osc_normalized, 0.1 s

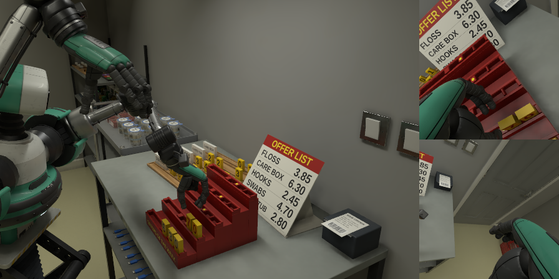R 455 -236 499, 0 0 -100, 100 0 0, 96, tips 15 -12 123, 21 106 124, 4 106 125, -13 107 122, -28 104 102. L 539 39 146, -12 -9 -99, -79 -59 15, 32, tips 15 -23 124, 24 -71 126, 6 -70 125, -10 -40 63, -22 -39 56. Base. Camera 698 -833 660, -11 93 -34, 99 11 -1

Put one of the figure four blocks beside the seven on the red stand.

[0.000, 0.000, 0.000, 0.000, 0.000, 0.000, -1.00, 0.000, 0.000, 0.000, 0.000, 0.000, 0.000, 0.000, 0.000, 0.000, 0.000, 0.000, 0.000, 0.000, 0.000, 0.000, -0.024, 0.122, 0.020, 0.007, -0.003, 0.000, 0.33, 0.000, 0.000, 0.000, 0.000, 0.000, 0.000, 0.000, 0.000, 0.000, 0.000, -0.001, 0.007, 0.000, 0.000, 0.000, 0.000, 0.000, 0.000]
